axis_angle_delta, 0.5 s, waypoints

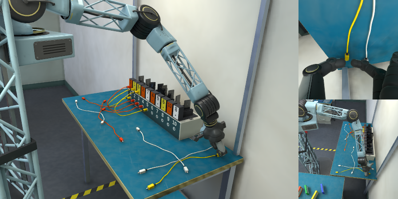R 659 -522 835, 37 -15 -92, 58 81 10, 13, tips 0 -19 158, 30 125 157, 0 17 160, -30 124 157. Camera -370 -868 1493, 74 56 -37, 61 -79 4

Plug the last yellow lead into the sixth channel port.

position: -0.3 0.0 -2.6; rotation: -0.25 -0.94 0.24 9.4; gripper: 1.1; thumb: 0.0 0.2 0.0; index: 0.0 0.0 0.0; middle: 0.0 -0.2 0.0; ring: 0.0 0.0 0.0
